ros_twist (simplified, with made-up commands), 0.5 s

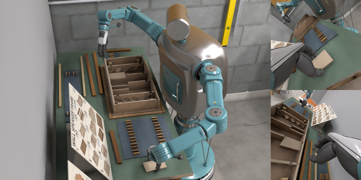R 423 -331 171, 0 0 -100, 64 77 0, 22, tips 15 28 125, 21 65 126, 4 65 125. L 500 417 10, 0 0 -100, 19 98 0, 50, tips 15 -16 124, 21 -80 125, 4 -80 125. Base. Camera 1039 1253 1197, -37 -70 -61, -89 46 1

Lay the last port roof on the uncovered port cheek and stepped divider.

right_twist: {linear: {x: 0.000, y: 0.000, z: 0.000}, angular: {x: 0.00, y: 0.00, z: 0.00}}
right_gripper: {position: 0.022}
right_thumb: {thumb_x: 0.000, thumb_y: 0.000, thumb_z: 0.000}
right_index: {index_x: 0.000, index_y: 0.000, index_z: 0.000}
right_middle: {middle_x: 0.000, middle_y: 0.000, middle_z: 0.000}
left_twist: {linear: {x: -0.011, y: -0.074, z: 0.150}, angular: {x: 0.01, y: 0.01, z: -0.02}}
left_gripper: {position: 0.035}
left_thumb: {thumb_x: 0.001, thumb_y: -0.012, thumb_z: -0.002}
left_index: {index_x: 0.001, index_y: 0.007, index_z: -0.002}
left_middle: {middle_x: 0.000, middle_y: 0.002, middle_z: 0.000}
cmd_vel: {linear: {x: 0.000, y: 0.000}, angular: {z: 0.000}}
